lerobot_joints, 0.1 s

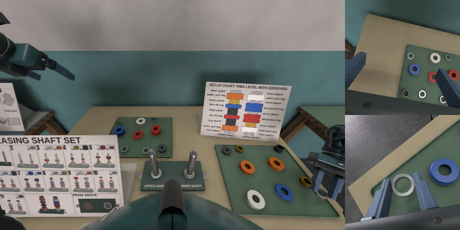R joints 60 81 -86 72 -71 108 -161, 243 -523 896, -63 36 -69, 50 86 0, 34. L joints 128 77 -104 105 -93 77 28, 502 409 1197, 62 0 -79, 0 -100 0, 110. Torso joints 427. Base. Head 0 41. Camera 113 0 1362, 75 0 -66, 0 -100 0
{"right_j1.pos": 59.8, "right_j2.pos": 80.9, "right_j3.pos": -85.8, "right_j4.pos": 71.9, "right_j5.pos": -71.0, "right_j6.pos": 108.2, "right_j7.pos": -160.8, "right_grip.pos": 31, "left_j1.pos": 128.5, "left_j2.pos": 77.5, "left_j3.pos": -104.0, "left_j4.pos": 104.9, "left_j5.pos": -93.4, "left_j6.pos": 76.9, "left_j7.pos": 27.6, "left_grip.pos": 100, "t1.pos": 426.6, "forward.pos": 0.0, "left.pos": 0.0, "turn_left.pos": 0.0, "pan.pos": 0.0, "tilt.pos": 41.3}

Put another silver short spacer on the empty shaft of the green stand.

{"right_j1.pos": 61.1, "right_j2.pos": 81.4, "right_j3.pos": -84.7, "right_j4.pos": 72.0, "right_j5.pos": -71.3, "right_j6.pos": 110.9, "right_j7.pos": -160.3, "right_grip.pos": 22, "left_j1.pos": 128.5, "left_j2.pos": 77.5, "left_j3.pos": -104.0, "left_j4.pos": 104.9, "left_j5.pos": -93.4, "left_j6.pos": 76.9, "left_j7.pos": 27.6, "left_grip.pos": 100, "t1.pos": 426.5, "forward.pos": -0.1, "left.pos": 0.0, "turn_left.pos": 0.0, "pan.pos": 0.0, "tilt.pos": 41.3}
